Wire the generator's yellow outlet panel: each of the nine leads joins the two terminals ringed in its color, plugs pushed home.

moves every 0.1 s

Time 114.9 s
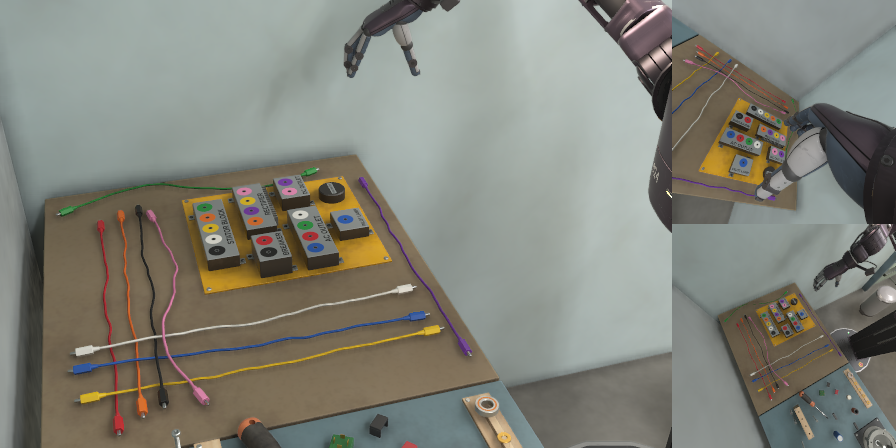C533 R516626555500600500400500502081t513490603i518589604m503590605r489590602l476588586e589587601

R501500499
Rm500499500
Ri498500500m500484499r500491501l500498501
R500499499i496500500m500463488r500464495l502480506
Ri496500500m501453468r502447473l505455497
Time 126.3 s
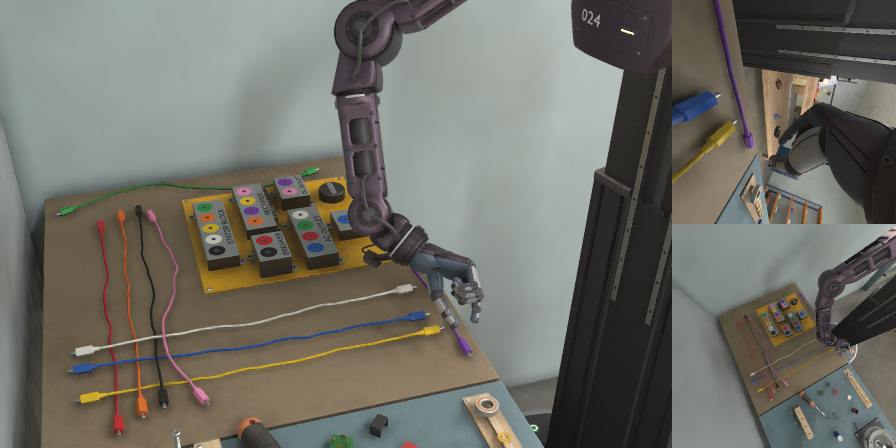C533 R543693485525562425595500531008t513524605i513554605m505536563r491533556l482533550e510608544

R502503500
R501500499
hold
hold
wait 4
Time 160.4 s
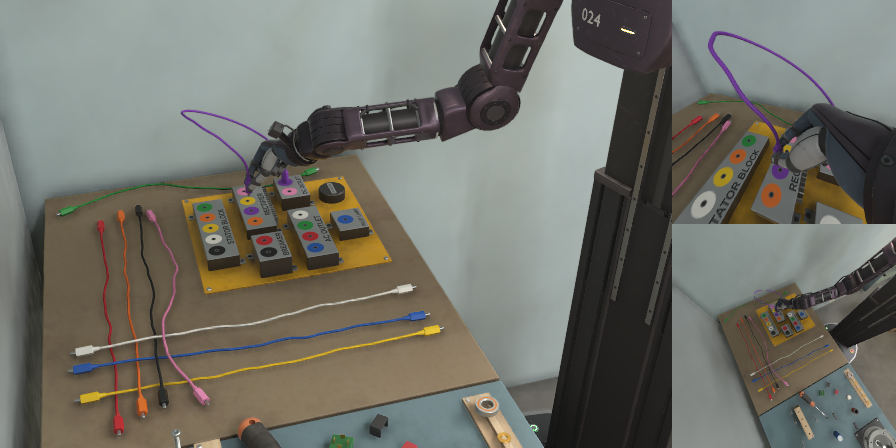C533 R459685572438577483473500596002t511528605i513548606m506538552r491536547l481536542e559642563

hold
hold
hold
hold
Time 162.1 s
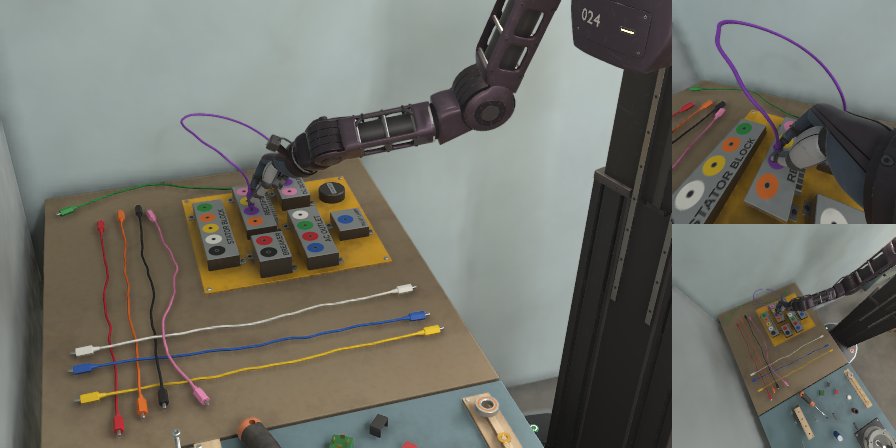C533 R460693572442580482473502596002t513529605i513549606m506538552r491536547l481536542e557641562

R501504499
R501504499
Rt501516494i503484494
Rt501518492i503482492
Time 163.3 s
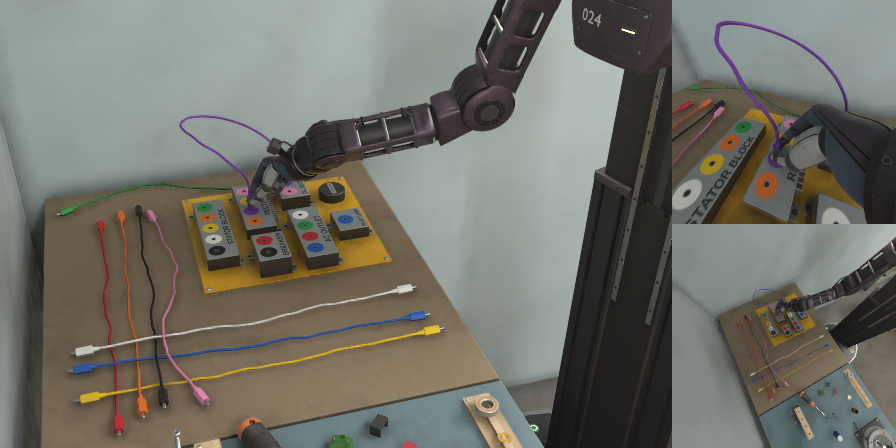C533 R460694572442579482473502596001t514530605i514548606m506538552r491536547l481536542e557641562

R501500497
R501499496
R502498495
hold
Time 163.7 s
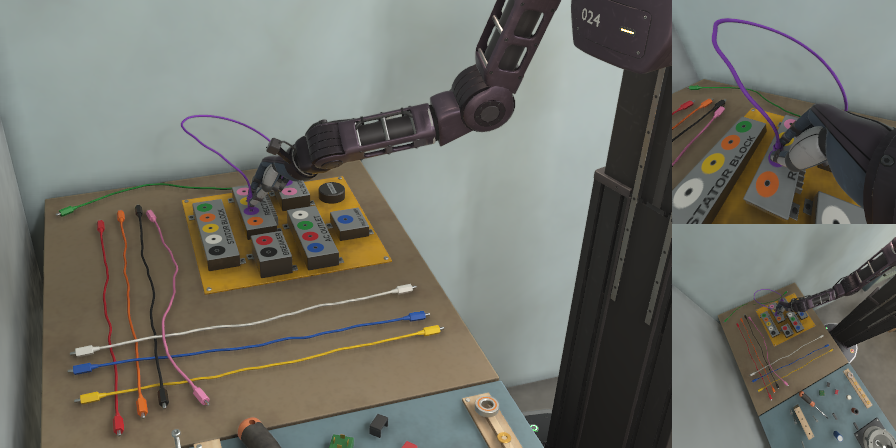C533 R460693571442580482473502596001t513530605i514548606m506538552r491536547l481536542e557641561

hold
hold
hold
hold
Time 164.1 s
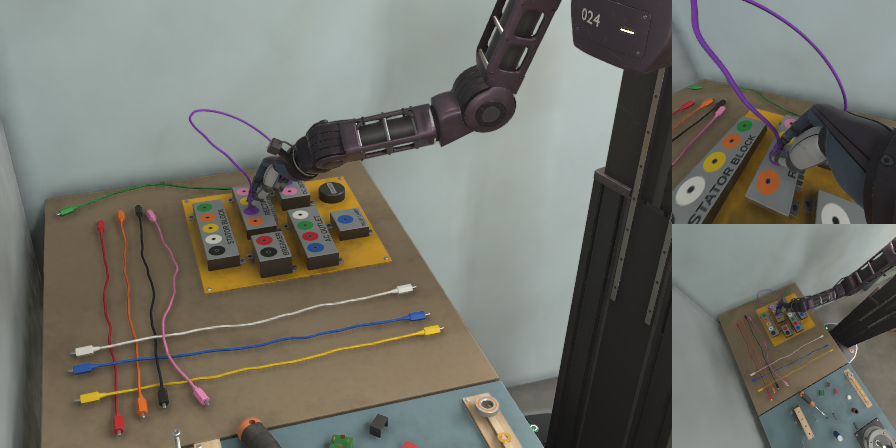C533 R460693571442580482473502596001t511530605i514548606m506538552r491536547l481536542e557642561

R500499500t506532483i507469482
R500500501t506534481i507467480
R499502501
R500504501t505528487i505474486
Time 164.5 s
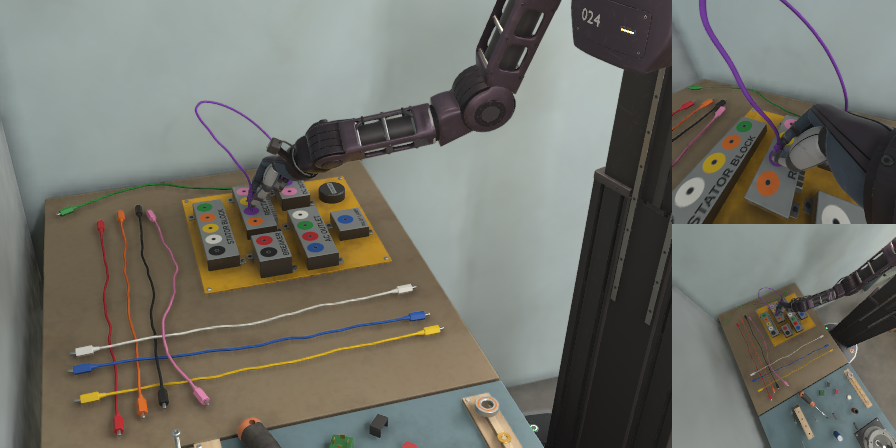C533 R460693571442580482473502596000t512530605i514548605m506538552r491536547l481536542e557641561

R500505500t504523490i504479490r500500499
R501506500t505526488i505476488
Rt504529485i505473485
Rt504532483i506470483
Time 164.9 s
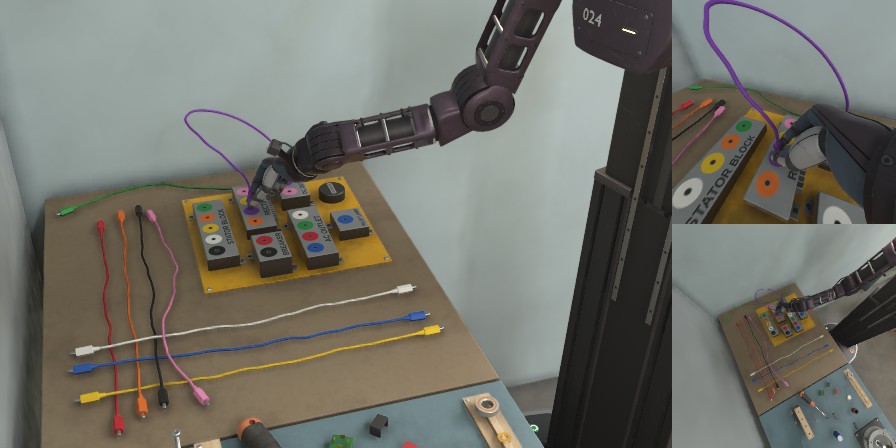C533 R460694572442579482473502596001t514530605i513548605m506538552r491536546l481536542e557641561

R501504499t504535481i507467480
hold
hold
hold
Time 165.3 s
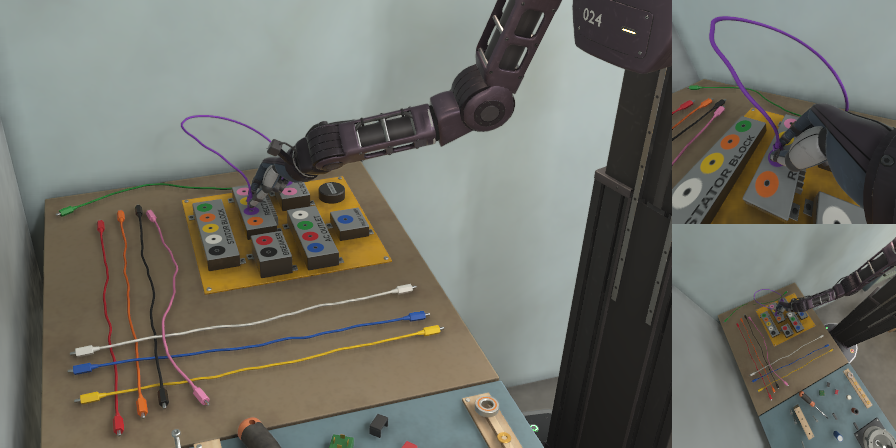C533 R460694572442579482473502596000t514530605i514548606m506538552r491536546l481536542e557641561

hold
hold
hold
R500505499500492499500
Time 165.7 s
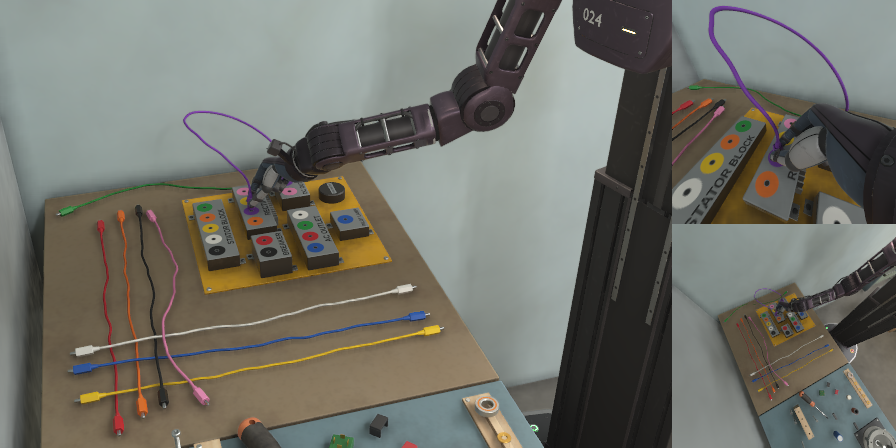C533 R460694572442579482473502596000t514530605i514548606m506538552r491536546l481536542e557641561

R500506500500484499500
R500506501501478499500e503494534
R501507501500480499500e501492533
R501507500500494499500e500497510
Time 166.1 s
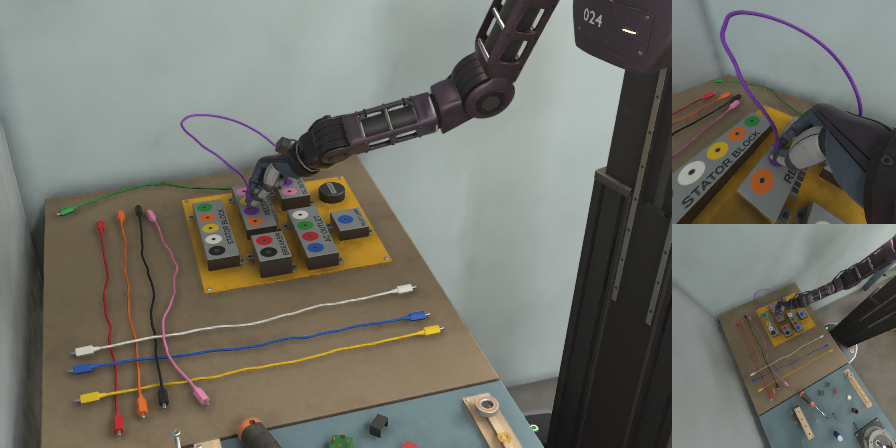C533 R459695572448580470452502588000t515530605i514548606m506538552r491536546l481536542e558639571

R502506498500509499500e499504484
R502506495500519499500e497508467
R502506494500522499500t500534481e493506465
R502506495500523499500e488502472
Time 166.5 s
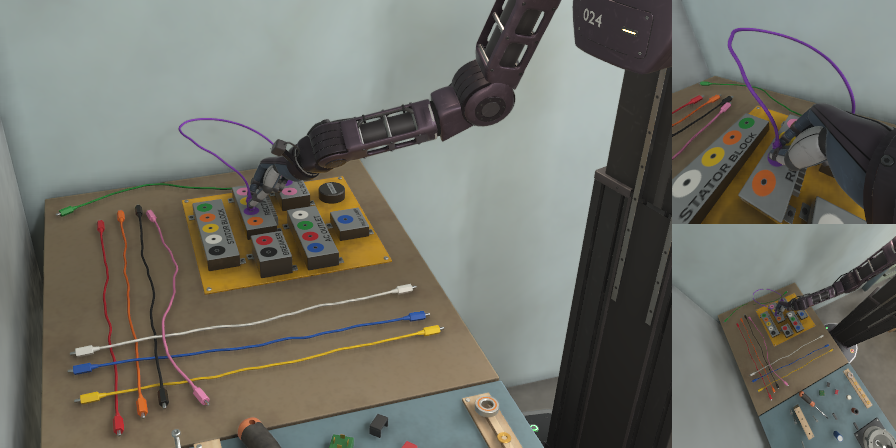C533 R460695572443579479468502595000t516531605i514548606m506538552r491536546l481536542e557641564

R501505495500523499500e485499477
R501505495500523499500e481497483
R501505495500520499500e482496485
R501505497500506499500
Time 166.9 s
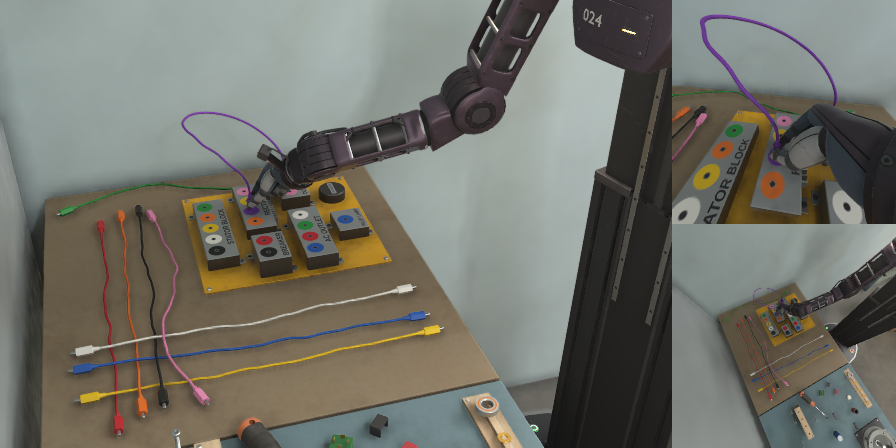C533 R460695572439580496496502600000t515531605i514548606m506538552r491536546l481536542e551640557

R500505499500491499500
R500505501500481499500
R501505501500479500500
R501504500500485500500
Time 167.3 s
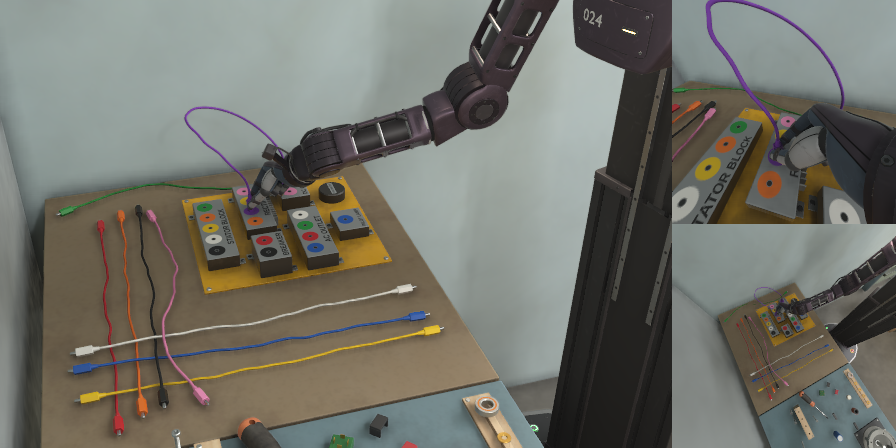C533 R460695572441580486479502598000t515531605i514548606m506538552r491536546l481536542e554640563

hold
hold
hold
Rt500533481i507466478
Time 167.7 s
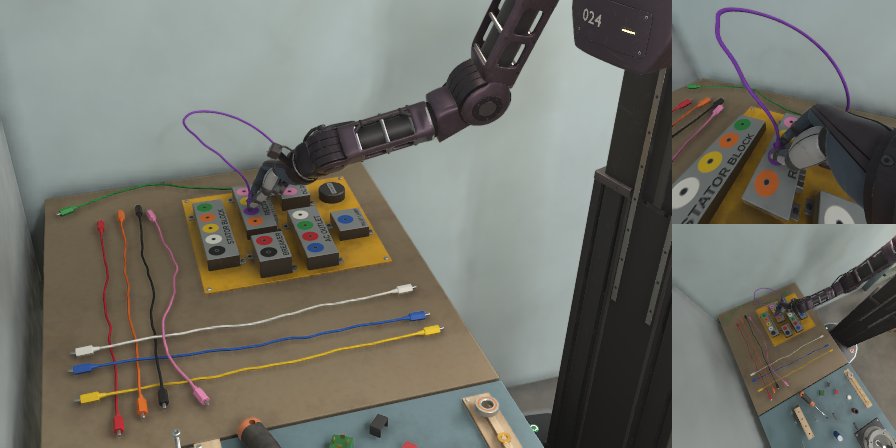C533 R460695572442579483474502596000t515531605i514548606m506538552r491536546l481536542e555640565

hold
R500504498500497499500
R500505499500489499500
R500506500500482499500
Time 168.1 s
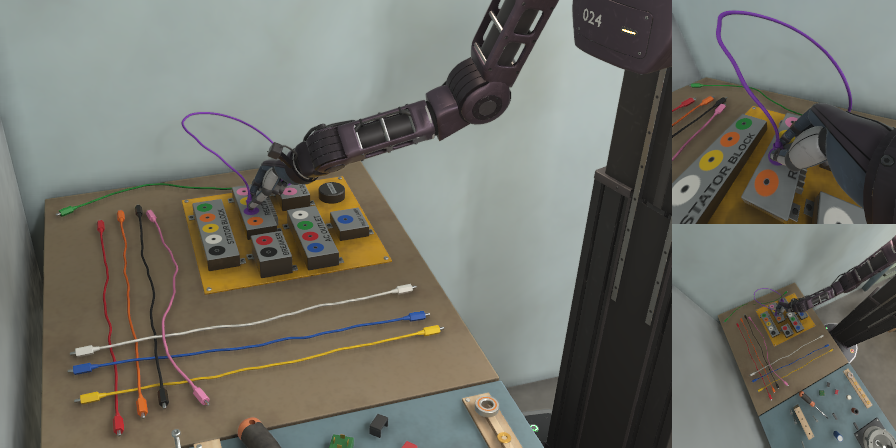C533 R459696572443579480469502595000t514531604i514548606m506538552r491536546l481536542e556640567

R500507500500478499500
R501508499500483499500
R501508498500498499500
R501508496500513499500
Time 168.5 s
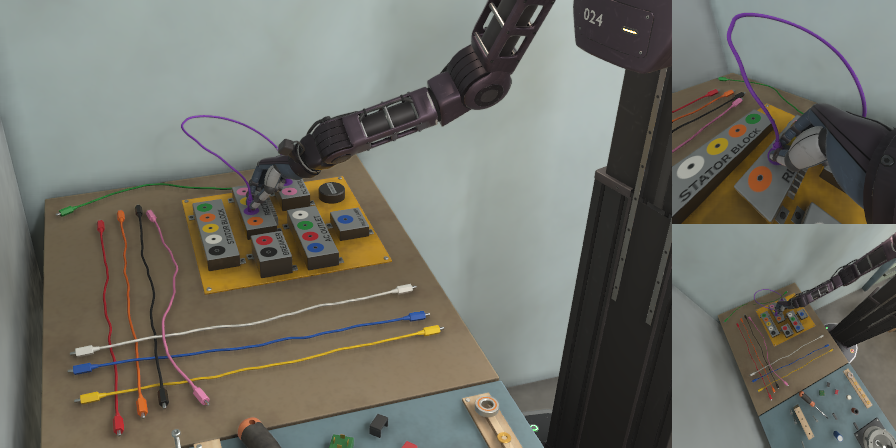C533 R460696572447579470452501588000t515530605i514547605m506538552r491536546l481536542e557638574

R502508495500520499500
R502508495500522498500
R501508495500523498500
R501508495500523498500t504534481i506467479
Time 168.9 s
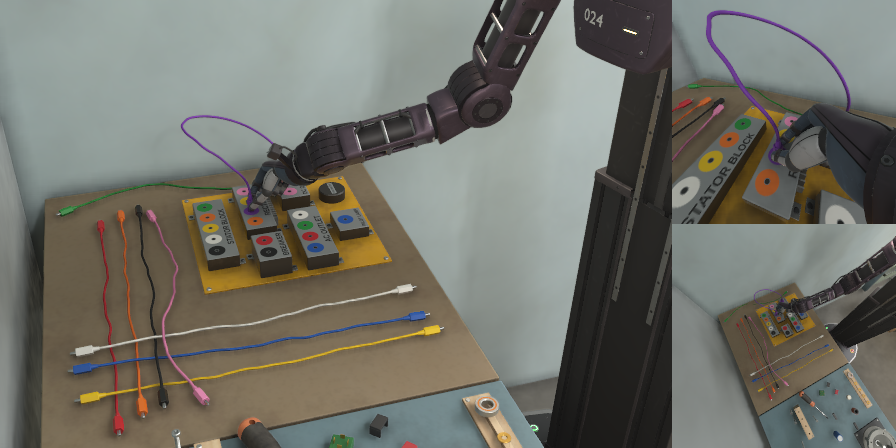C533 R459696572441579485477502597000t512530604i514548605m506538552r491536546l481536542e555641562

R501509496500523499500
R501509496500517499500
R501509498500502499500
R501509500500488498500
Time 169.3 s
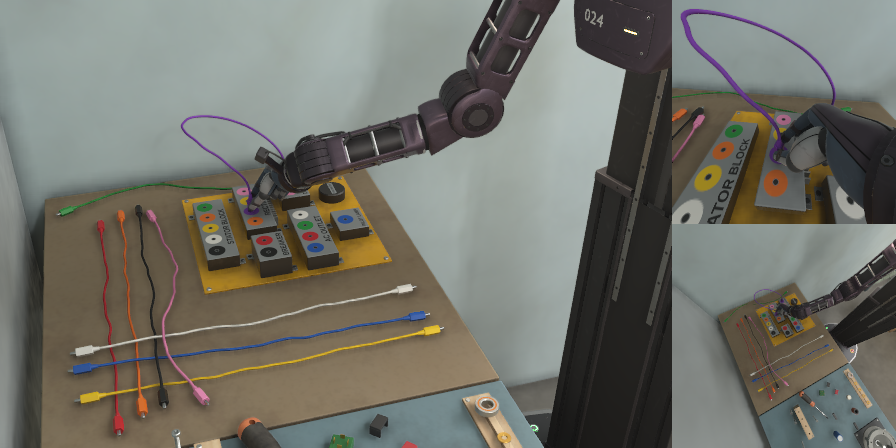C533 R459696571439579496496502600000t511532603i515549606m506538552r491536546l481536542e551640554

R501509502500480498500
R501509502500481499500
R501509501500488499500
hold
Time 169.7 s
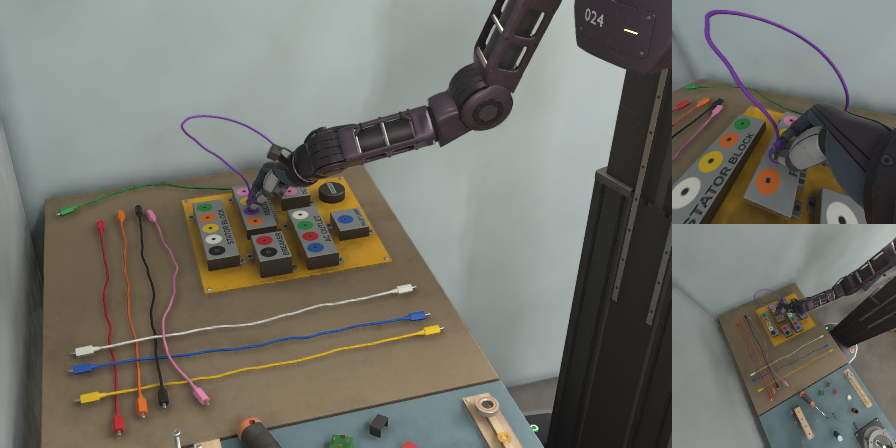C533 R460696571441579483474502597000t513532604i515549606m506538552r491536546l481536542e555641562

hold
R500508499t503528486i504470483
R500506499t501513496i501486495
R500505499t500499500i500501500
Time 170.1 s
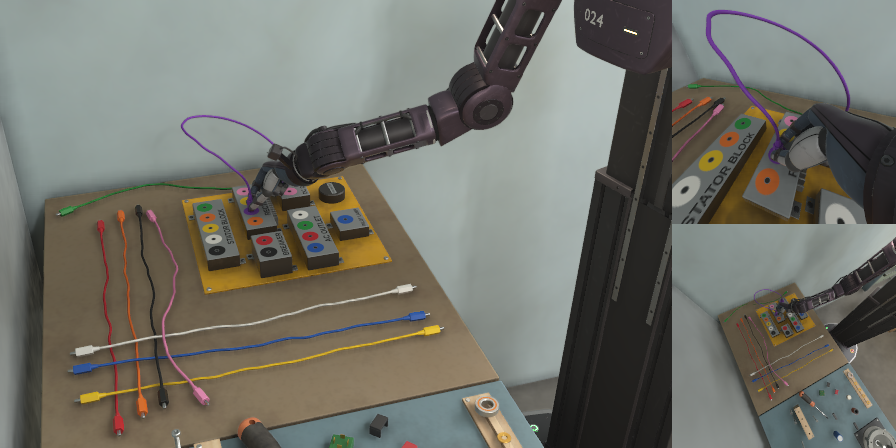C533 R460696572441579482474502596001t513530604i514549606m506538552r491536546l481536542e556641562

R500504499t500498500i500503500
R501502498t500496500i500505500
R500497499t499495500i499505500m500499504r500499503l500499503
R502492499t499495500i499503500m500498506l500499502e503499506
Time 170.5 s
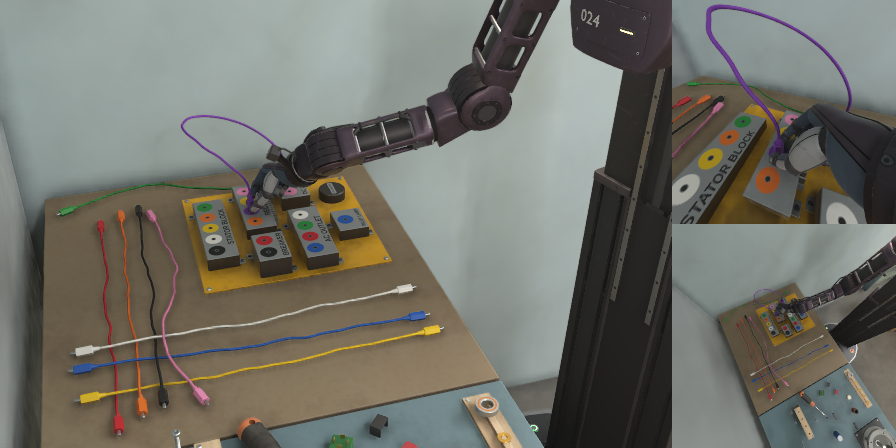C533 R460697571442580482474502596007t513527604i514554606m506538553r491536547l481535543e556641562

R504488500t499497500i499501499m500499507r500498506l500499503
R506485501i499499499m500500505r500499503l501498505
R507481502501500500500m500500502
R507474501m500500502r500500502
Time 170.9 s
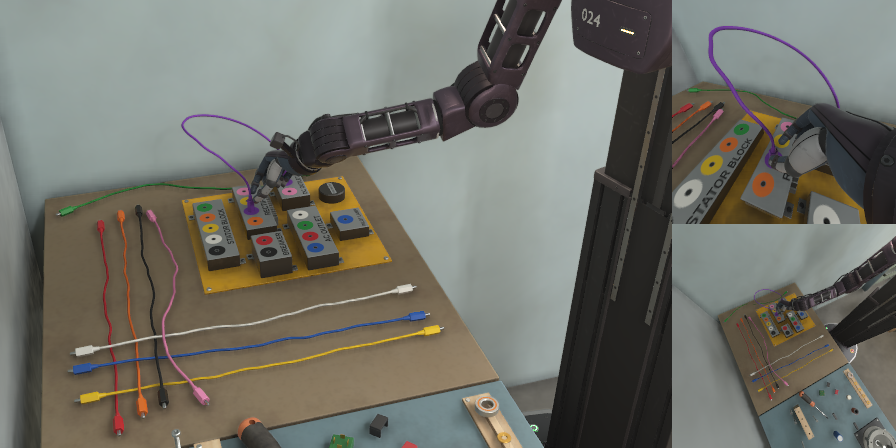C533 R462690572442580483474502596009t513524604i513555605m506536560r491534552l482533549e559641565

R506466500
R503456500t500501500m500500502l500500501
R502449500r500500502e502497512
R500448500501500500500e498497512
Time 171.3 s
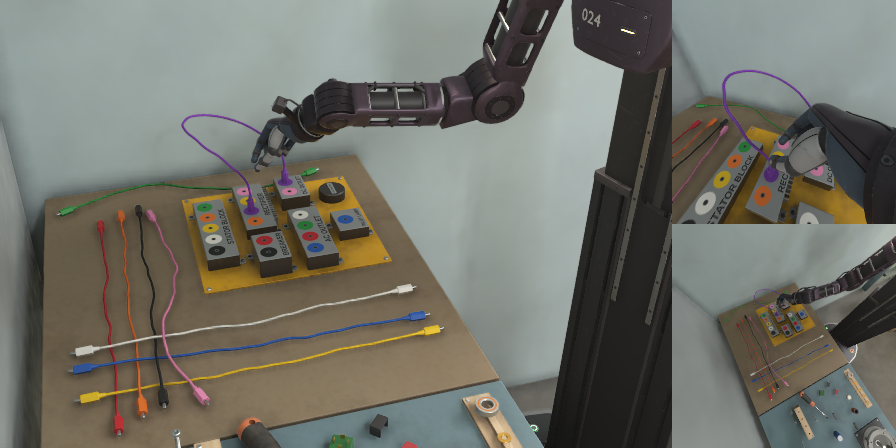C533 R463673572442580483474501596008t513524604i513555605m506536562r492534554l482533550e562641568

R500454499e495497510
R500466499
R500478499
R500490499
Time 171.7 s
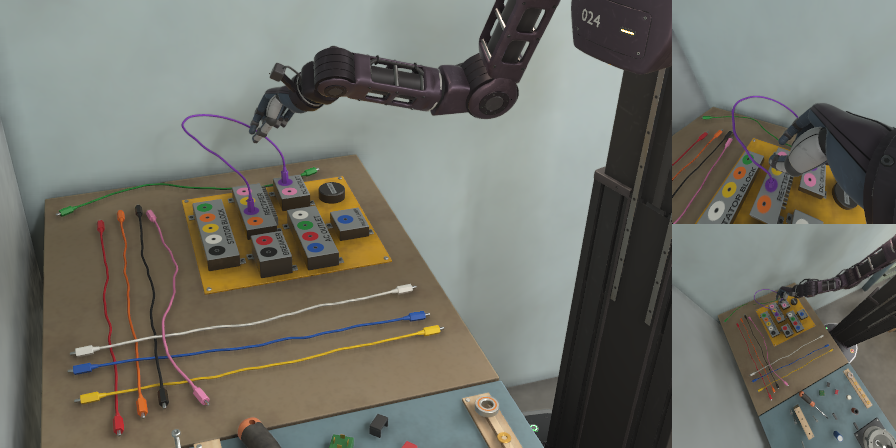C533 R463661572442580484474501596008t513525604i513555605m506536562r492534555l482533550e560640571

hold
hold
hold
B500499503
B500496510
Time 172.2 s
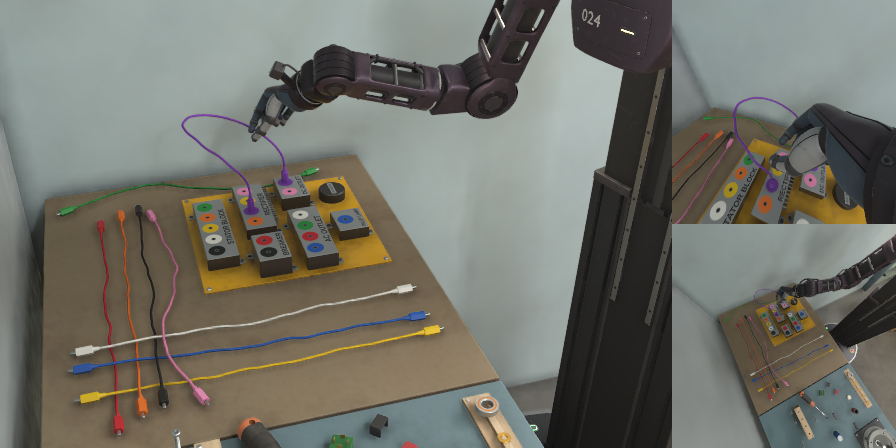C533 R462660572442580483473501596008t513525604i513555605m506536562r492534555l482533550e560640571

B501492521
B501488534
B502485545
R500500499 B502481554
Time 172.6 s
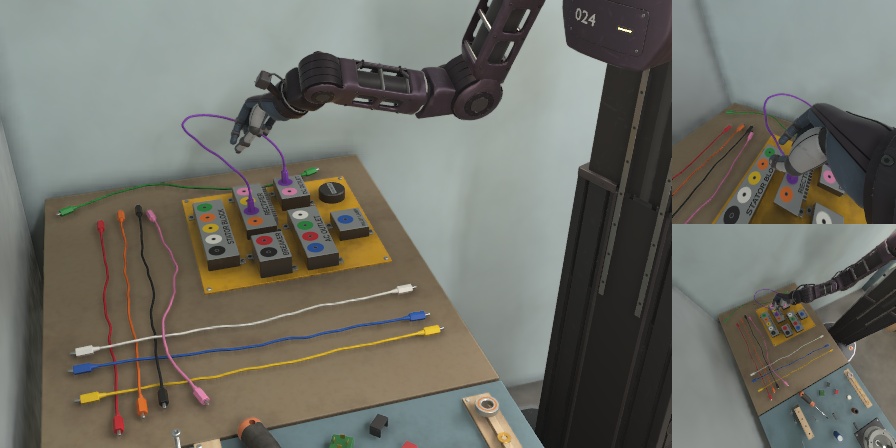C533 R455660560445580477463501593008t513525604i513555605m506536562r492534555l482533550e553640569

B503478561
B503475570
B504474575
B504473578
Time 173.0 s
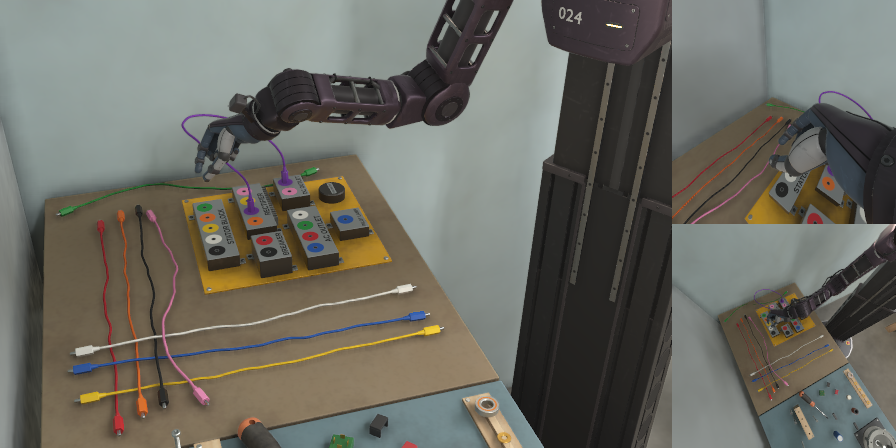C533 R444660535451580466444501583008t513525604i513555605m506536562r492534555l482533550e539640565

B504472580
B504472580
B504472579
B504473576
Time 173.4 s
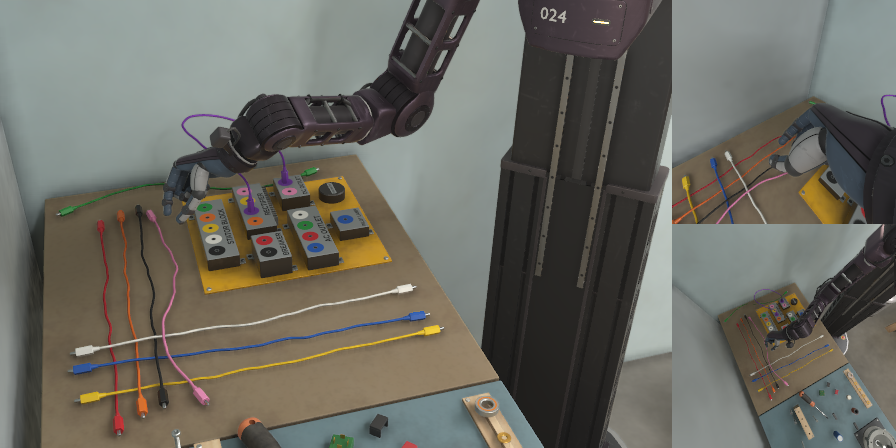C533 R438660504460580456427501568008t513525604i513555605m506536562r492534555l482533550e523640555

B504476570
B503478563
B502481555
B502484545
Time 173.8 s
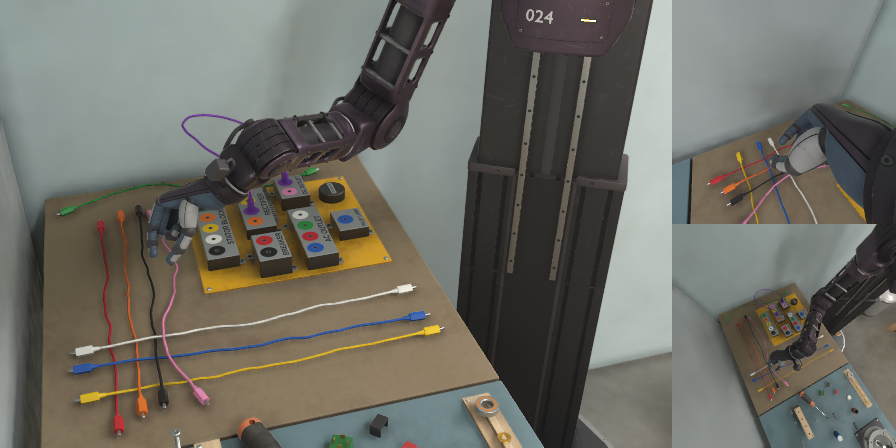C533 R438661482468580450416501555008t513525604i513555605m506536562r492534555l482533550e513640545

B502488535
B501491524
B500495512
hold
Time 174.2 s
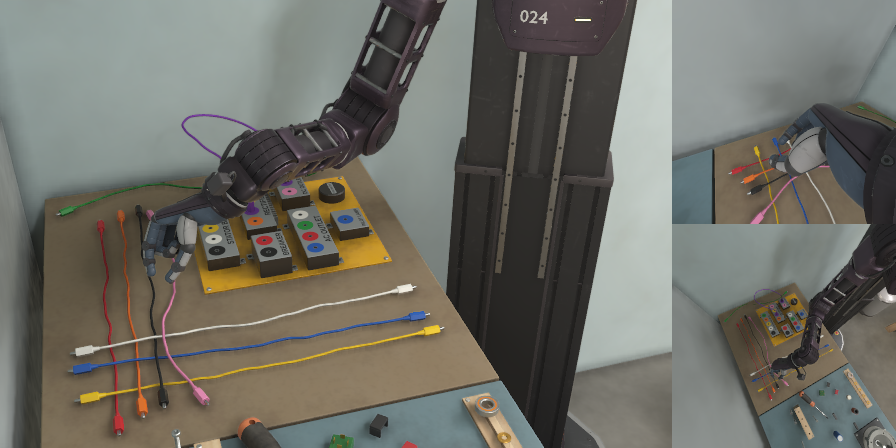C533 R440661472472580447412501548008t513525604i513555605m506536562r492534555l482533550e509640541

hold
hold
hold
hold
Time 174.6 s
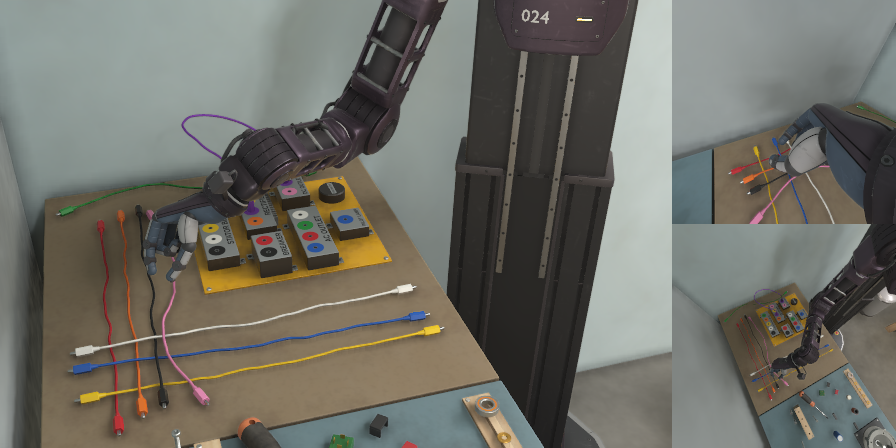C533 R440660472472580447413501548008t513525604i513555605m506536562r492534555l482533550e509640541

R500500502501499499500
R500500505503499498500e501501498
R498500510508497496500e501501497
R496501515511496495500e500500496
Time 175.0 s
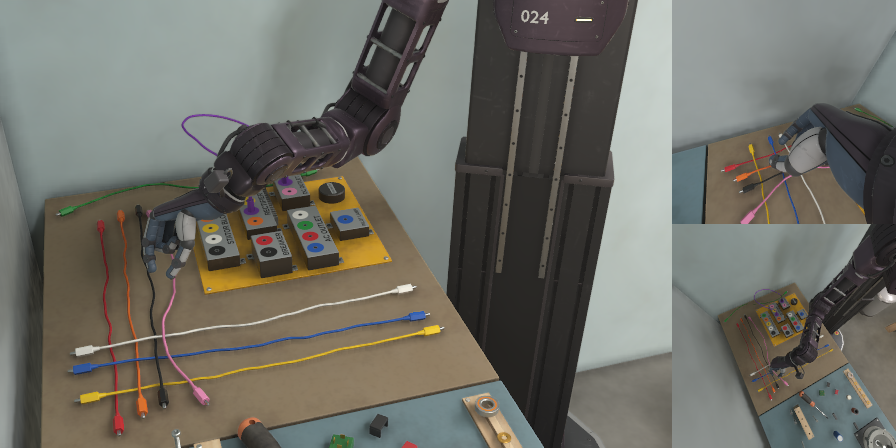C533 R439661475476584452411501546008t513525604i513555605m506536562r492534555l482533550e509640540

R493500519515494494500e498499494
R491500522516494493500e514504474
R492501523518493492500e527506453
R494503523518493492500e530502443
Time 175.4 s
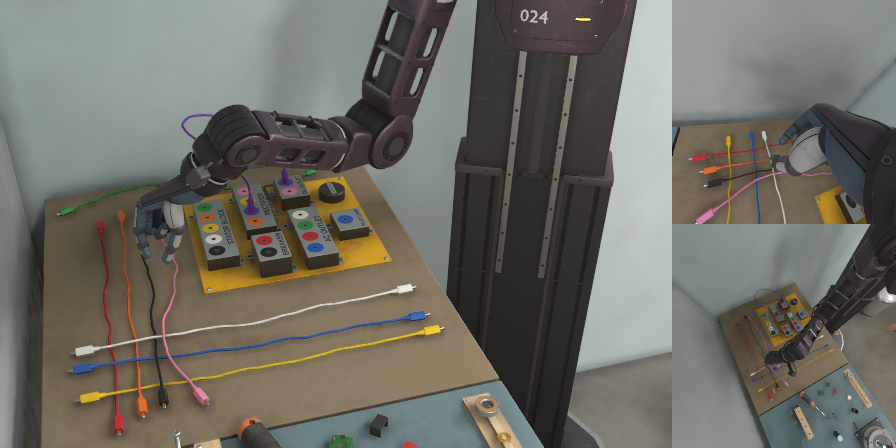C533 R436661483486593467408501540008t513525604i513555605m506536562r492534555l482533550e513642532

R495504523519493493500e520496448
R494504523519493494500e509493459
R493504524520493494500e501492468
R493503524520493494500e496492477
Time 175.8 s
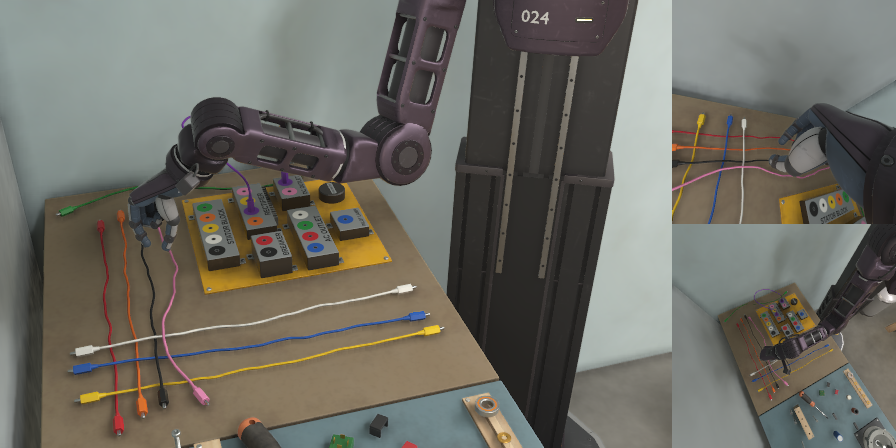C533 R434663494499600493404501529008t513525604i513555605m506536562r492534555l482533550e518640515

R494503523519493495500e494493486
R494503524519493496500e493495493
R494502524519493496500e492497496
R494503524520493496500e492497498
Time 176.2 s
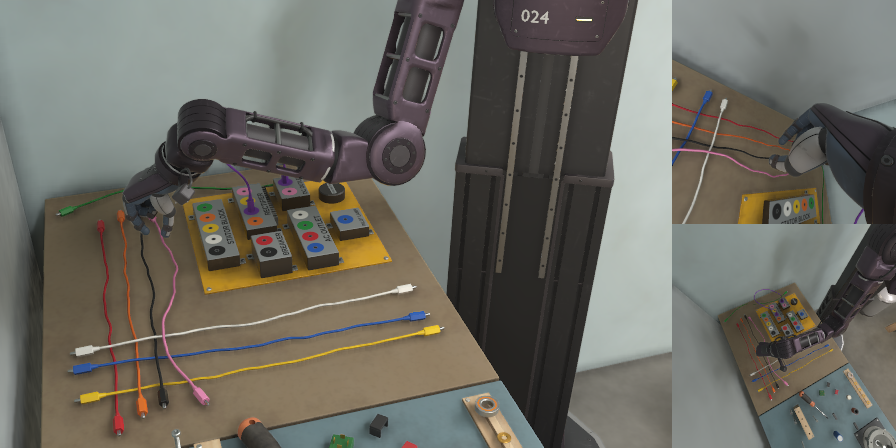C533 R431665504504598518402501520008t513525604i513555605m506536562r492534555l482533550e516638511

R494503523519493497500e494498498
R494504523519493498500e496498498
R493504525518492498500e498499498
R493504530517491499500e499500501
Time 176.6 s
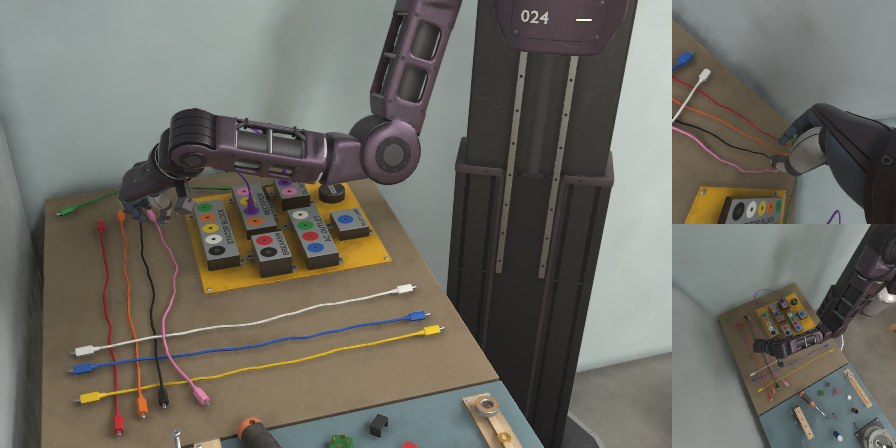C533 R428666515505590542401500510008t513525604i513555605m506536562r492534555l482533550e514637510

R491505538513490499500e499505514
R490506546509488500500e499509530
R488507554506486501500e497512545
R487507557504484501500e497511557
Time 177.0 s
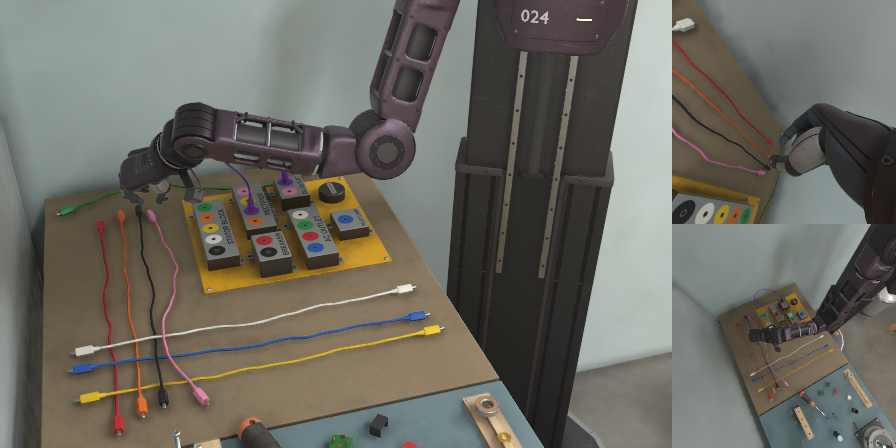C533 R424668530498585553400500496008t513525604i513555605m506536562r492534555l482533550e514640520

R487507559503484501500
R486507559502484501500
R487511557503484501500
R488516553504485501500
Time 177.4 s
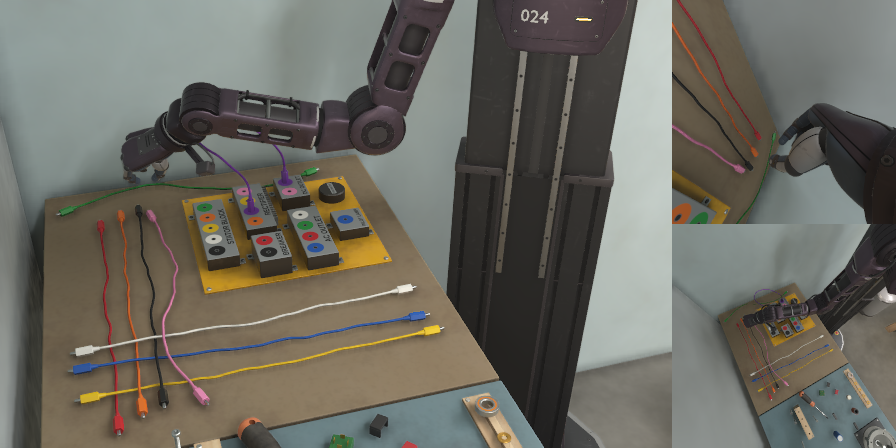C533 R418673555484582555404500472008t513525604i513555605m506536562r492534555l482533550e513641543

R490527547506487502500
R492536540508489503500
R494541531508491504500
R495541524508493504500
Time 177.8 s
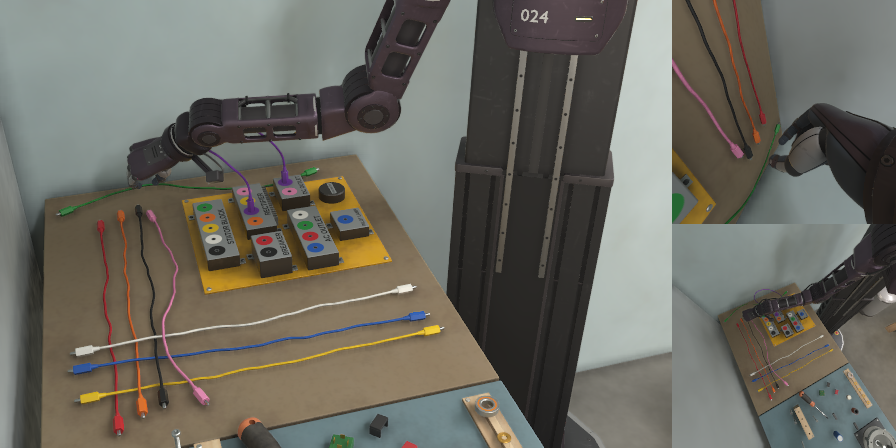C533 R414686571474576560409500459008t513525604i513555605m506536562r492534555l482533550e512639556

R497532515506495503500
R498519508504497502500
R500508503
hold
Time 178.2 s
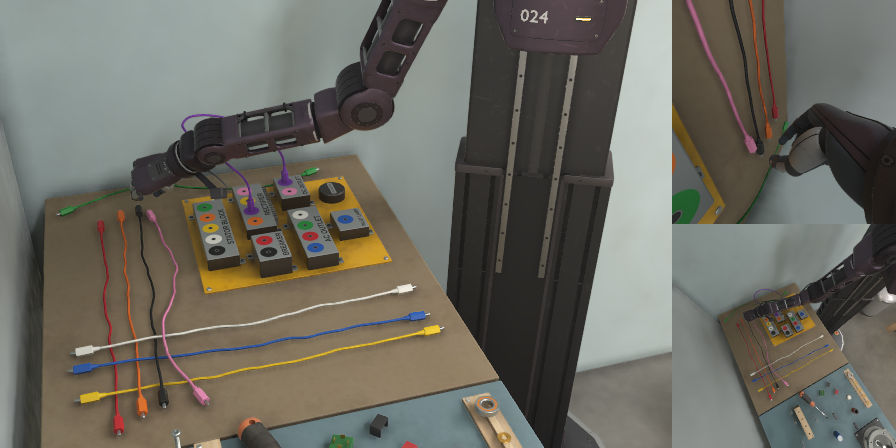C533 R413693575470572562410500456008t513525604i513555605m506536562r492534555l482533550e509638557

R501500499
hold
hold
R501504499
R502510500501500501500
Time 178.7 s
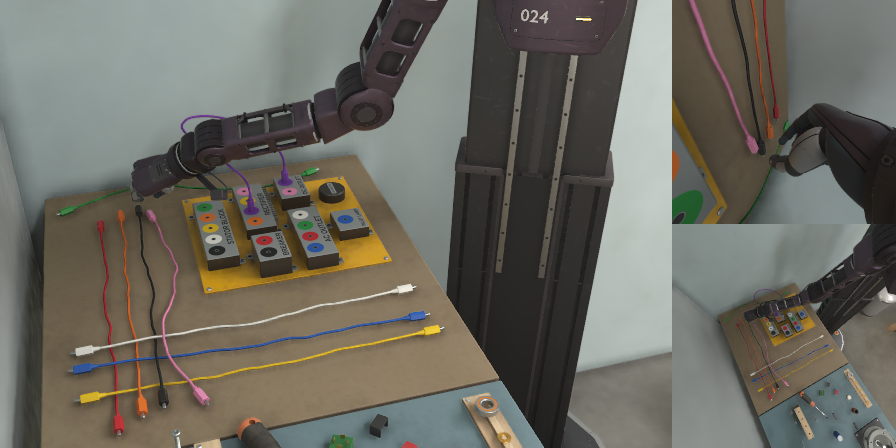C533 R413694575470572562410500456008t513525604i513555605m506536562r492534555l482533550e509638557

R502518500
R502523500
R502521500
R502516499
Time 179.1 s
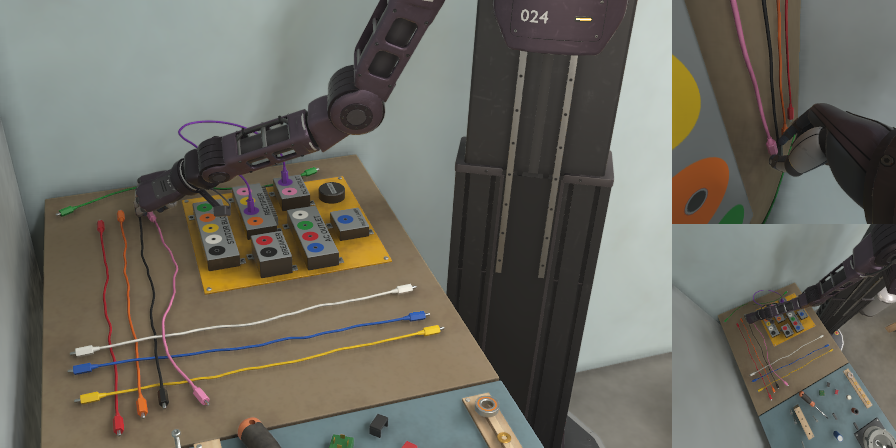C533 R413702575469572563410500456008t513525604i513555605m506536562r492534555l482533550e506638553

R502509498
R501505499
R501502499
hold
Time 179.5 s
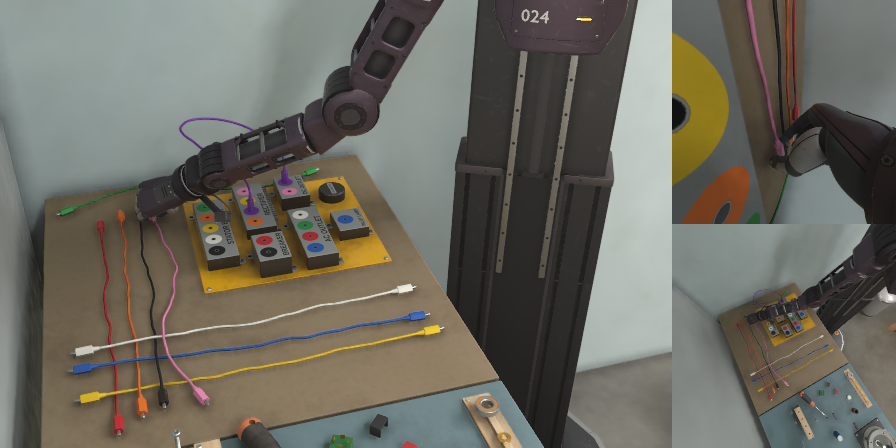C533 R413704575469571563410500456008t512525604i513555605m506536562r492534555l482533550e504637551

Rt501499500
hold
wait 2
R501501500t501504500i500496500
R501502500
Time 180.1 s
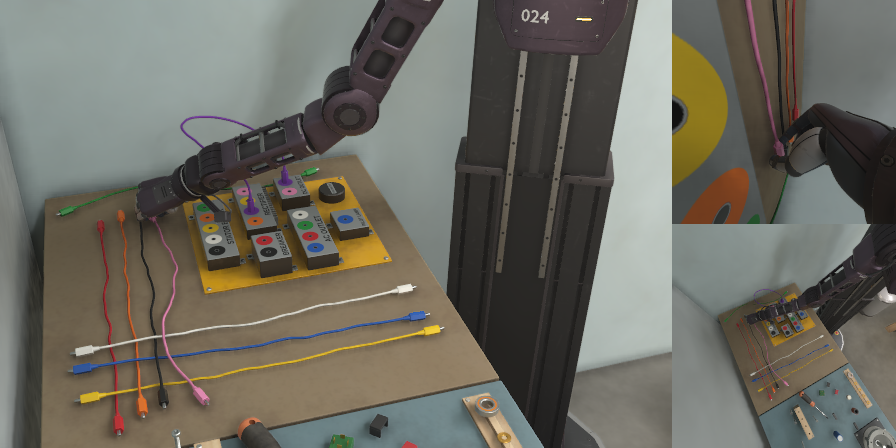C533 R413704575469571563410499456007t512525604i513553605m506536562r492534555l482533550e504637551

Rt501504500
R502502500t501504500i501495500
Rt501504500i501495500
Rt501505500i501494500
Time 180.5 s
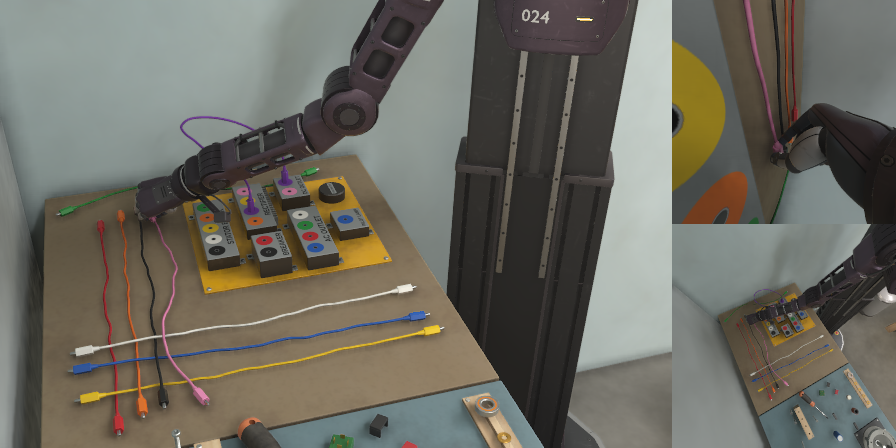C533 R413704575468571562410499456003t512528605i513552606m506536562r492534555l482533550e503637551

Rt501506498i501493497
Rt502516493i503482492m500500498r500500498l500500498
Rt504526488i506473486m500500497l501500498
Rt504527487i506471485r500500498
Rm500500497r500500498l501501498
